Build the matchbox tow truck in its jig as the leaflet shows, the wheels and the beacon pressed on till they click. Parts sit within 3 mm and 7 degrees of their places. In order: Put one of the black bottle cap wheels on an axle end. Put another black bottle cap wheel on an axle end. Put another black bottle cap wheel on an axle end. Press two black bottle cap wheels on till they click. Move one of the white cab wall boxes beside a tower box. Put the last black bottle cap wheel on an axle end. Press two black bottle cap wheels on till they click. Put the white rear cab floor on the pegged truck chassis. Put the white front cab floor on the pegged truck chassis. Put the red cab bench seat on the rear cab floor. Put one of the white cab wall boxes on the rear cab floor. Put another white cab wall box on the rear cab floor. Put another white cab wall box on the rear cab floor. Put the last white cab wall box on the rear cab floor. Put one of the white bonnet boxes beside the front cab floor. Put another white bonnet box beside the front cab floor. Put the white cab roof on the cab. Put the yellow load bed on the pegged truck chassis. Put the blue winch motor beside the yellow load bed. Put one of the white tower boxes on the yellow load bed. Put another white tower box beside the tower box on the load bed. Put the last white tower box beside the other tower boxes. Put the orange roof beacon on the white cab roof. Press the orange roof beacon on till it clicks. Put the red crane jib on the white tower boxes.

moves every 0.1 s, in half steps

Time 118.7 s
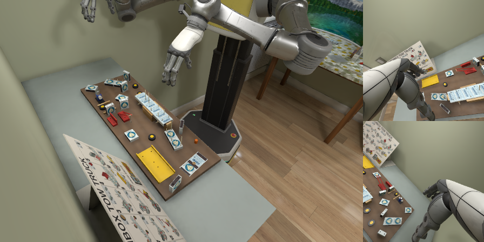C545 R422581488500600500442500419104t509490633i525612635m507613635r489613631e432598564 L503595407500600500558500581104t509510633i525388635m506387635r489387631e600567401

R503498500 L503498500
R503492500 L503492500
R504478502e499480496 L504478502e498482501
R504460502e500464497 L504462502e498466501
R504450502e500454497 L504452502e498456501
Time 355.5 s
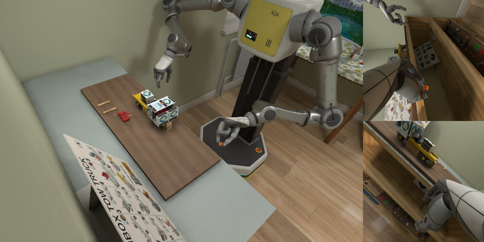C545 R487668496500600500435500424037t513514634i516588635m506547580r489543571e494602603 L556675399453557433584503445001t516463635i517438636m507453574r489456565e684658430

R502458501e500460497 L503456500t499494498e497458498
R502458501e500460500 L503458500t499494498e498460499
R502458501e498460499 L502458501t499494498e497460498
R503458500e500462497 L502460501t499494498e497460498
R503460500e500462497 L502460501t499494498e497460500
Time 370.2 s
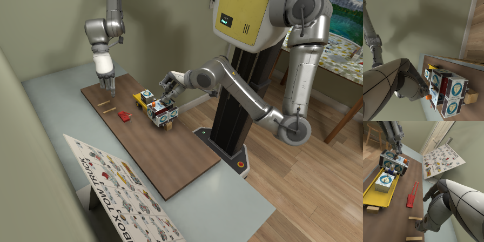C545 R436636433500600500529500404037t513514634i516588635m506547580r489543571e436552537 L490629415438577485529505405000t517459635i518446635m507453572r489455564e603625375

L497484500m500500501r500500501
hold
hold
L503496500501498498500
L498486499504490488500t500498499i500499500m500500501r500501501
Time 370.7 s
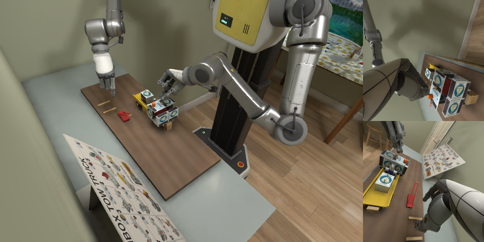C545 R436636433500600500529500404037t513514634i516588635m506547580r489543571e436552537 L490627415442580483533505406000t517459635i518446635m507453573r489455565e599625374

L492476497506482477500t499507499i499489501m500500504r500501503
L486474495512474469500t497517500i498479501m500500506r500501505
L482478494516470464500t497518500i498478500m500500506r500501505
L479484492518468464500m500500502
L478488487520468465500m500500501
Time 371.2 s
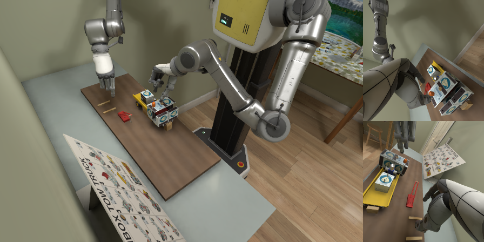C545 R435636433500600500529500404037t513514634i516588635m506547580r489543571e435552537 L486623413473595484557503418023t514477634i516422636m507453580r489457571e583621374

L477494484522470466500e444486509
L479500485522470469500i500499500
L482508487521472473500
L487514491518478481500
L496510495510488490500
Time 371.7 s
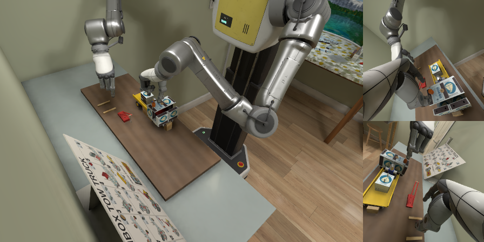C545 R435636433500600500529500404037t513514634i516588635m506547580r489543571e436552537 L482625410499600500575500434025t514478634i516421636m507453580r489457571e573619376

hold
L503498500500500500500
hold
hold
hold
Lt499503501i500495501m500500505
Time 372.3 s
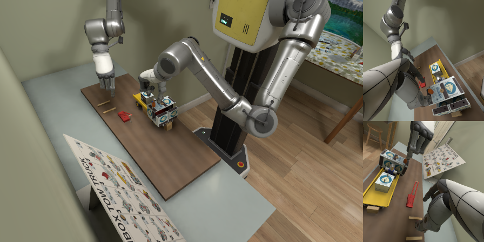C545 R435636433500600500529500404037t513514634i516588635m506547580r489543571e436552537 L481625410500600500576500434025t514478634i516421636m507453580r489457571e572619377

Lt498513502i501484502m499495524
Lt496524501i503475501m497470547
Lt496525499i507477499m498449546
Lt497519497i507483497m500443528
Li506492498m503465507
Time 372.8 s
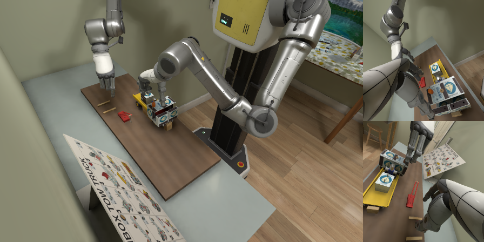C545 R435636433500600500529500404037t513514634i516588635m506547580r489543571e436552537 L482625410500600500575500434097t509508634i523390635m505398636r489457571e572619377

Lm502482501
hold
Lt500499500i500501500m501503500
Lt501495501i500505501m500509500
L503500500t501492501i500508501m500511500
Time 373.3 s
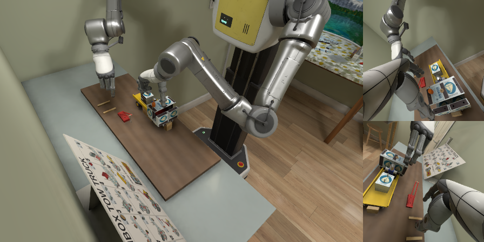C545 R435636433500600500529500404037t513514634i516588635m506547580r489543571e436552537 L482625410500600500575500434097t509506634i525392636m507395635r489457571e572619377

L503502500t502490500i500509500m500510500
Lt502490500i500510500m500510500
L504500501t502491500i500509500m500511500
L504502501t502491500i500509500m500511500
L503502500t502490500i500509500m500511500
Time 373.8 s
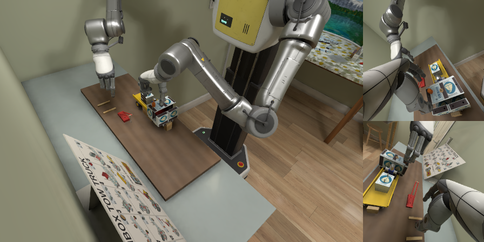C545 R435636433500600500529500404037t513514634i516588635m506547580r489543571e436552537 L482626410500600500575500434065t512491634i525407636m507412636r489457571e573619377

L503502500t502490500i500509500m500511500
Lt502490500i500510500m500511500
L503502500t502490500i500510499m500511499
L503502500t502490500i500511499m500506499
L503502500t502491500i500511500m500505500
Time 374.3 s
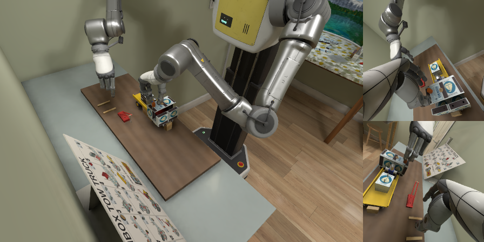C545 R435636433500600500529500404037t513514634i516588635m506547580r489543571e436552537 L482627410500600500575500434034t514475634i525423635m507427635r489457571e573619377

L503502500t501492500i500504500
L502502501t500497500i500504500
L503502502t500501500i500501500
L504504501t500497499i500504499m500503499r500500499
L503504500t500499500i500501500m501500500r500500501
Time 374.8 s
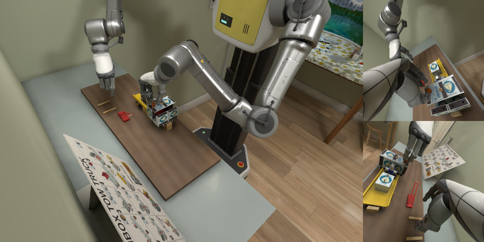C545 R435636433500600500529500404037t513514634i516588635m506547580r489543571e436552537 L481628410500600500575500434024t515470634i525430635m507431635r489457571e573620377

L503504500t500497500i500501500m500501500r501500500
L503504500t500492499i500504500m500503499r500499498
L503504500t500500501i501500500m500499500r500499500
L503504500i500499500r500500501
L502504501t499504501
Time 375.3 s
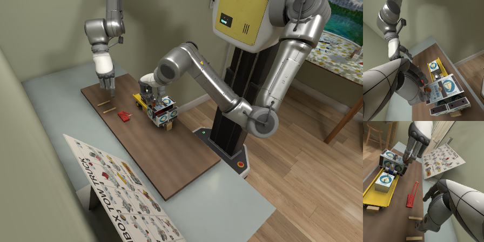C545 R435636433500600500529500404037t513514634i516588635m506547580r489543571e436552537 L481630410500600500576500434022t515468635i526430635m507430635r489456571e574620378

L502504501
L503506500
L504506501
L504506501
L503506500
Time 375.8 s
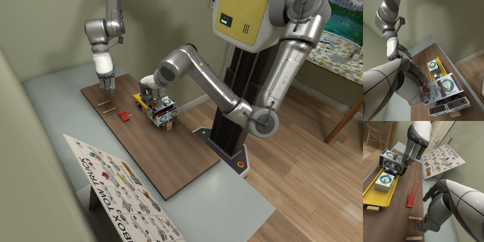C545 R435636433500600500529500404037t513514634i516588635m506547580r489543571e436552537 L481632410500600500575500434023t515469635i525430635m507429635r489457571e575621378

L503506500
hold
L502500501
hold
L503498500
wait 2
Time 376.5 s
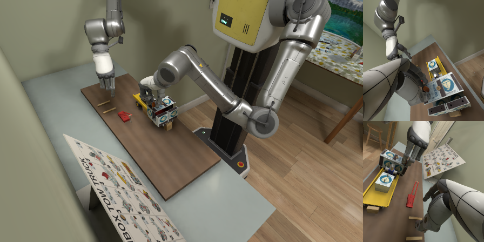C545 R435636433500600500529500404037t513514634i516588635m506547580r489543571e436552537 L481633410500600500575500434023t515469635i525430635m507429635r489457571e575621378

hold
L506498499
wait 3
L503500500t501495500i500503500m500503500
L503502500t501493500i500504500m500505500
Li500504500
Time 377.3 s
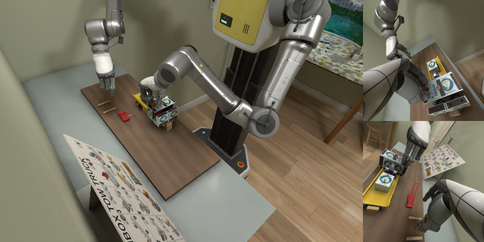C545 R435636433500600500529500404037t513514634i516588635m506547580r489543571e436552537 L482633410500600500575500434017t516465635i525432635m507432635r489457571e575621378

Lt501494500i500504500m500505500
Lt501495500i500504500m500505500
Lt501495500i500504500m500505500
Lt500500499i500505500m499500500
Lt501496498i500501499m500501499
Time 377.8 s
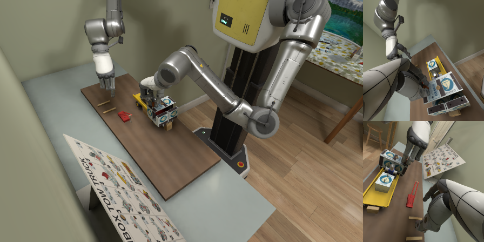C545 R435636433500600500529500404037t513514634i516588635m506547580r489543571e436552537 L482633410500600500575500434008t517461635i526437636m507437636r489457571e575621378

Lt501491497i499502499m500503498r500500498
Lt501491498i499501499r500500497
Lt501493498r500500497
Lt500494499i500503499r500500497
L502498501r500500497
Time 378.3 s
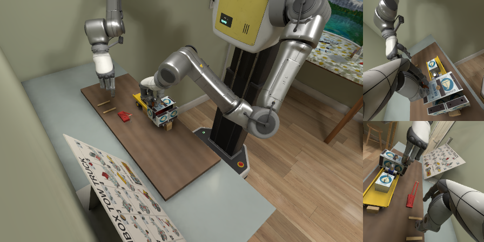C545 R435636433500600500529500404037t513514634i516588635m506547580r489543571e436552537 L482633410500600500575500434006t517459634i525436635m507437635r489457568e575621378

Lr500500497
hold
Lr500499498
hold
hold
L503494500
